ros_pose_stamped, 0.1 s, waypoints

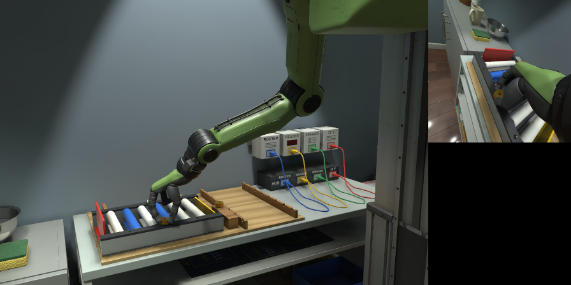R 348 -389 77, 5 6 -100, 79 -61 0, 16, tips 12 33 123, 23 62 124, 8 66 124, -10 43 56. Base. Camera 439 504 437, -24 -95 -18, -97 25 -3
pose: {position: {x: 0.3478, y: -0.3892, z: 0.0774}, orientation: {x: -0.897, y: -0.440, z: -0.035, w: 0.016}}
gripper: {position: 0.0157}
thumb: {thumb_x: 0.0121, thumb_y: 0.0331, thumb_z: 0.1234}
index: {index_x: 0.0235, index_y: 0.0620, index_z: 0.1245}
middle: {middle_x: 0.0076, middle_y: 0.0657, middle_z: 0.1239}
ring: {ring_x: -0.0099, ring_y: 0.0428, ring_z: 0.0556}
base: {forward: 0.0000, left: 0.0000, turn_left: 0.000}

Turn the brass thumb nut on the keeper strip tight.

pose: {position: {x: 0.3448, y: -0.3916, z: 0.0761}, orientation: {x: -0.911, y: -0.404, z: -0.071, w: 0.033}}
gripper: {position: 0.0008}
thumb: {thumb_x: 0.0218, thumb_y: 0.0638, thumb_z: 0.1094}
index: {index_x: 0.0211, index_y: 0.0490, index_z: 0.1196}
middle: {middle_x: 0.0057, middle_y: 0.0495, middle_z: 0.1174}
ring: {ring_x: -0.0099, ring_y: 0.0428, ring_z: 0.0555}
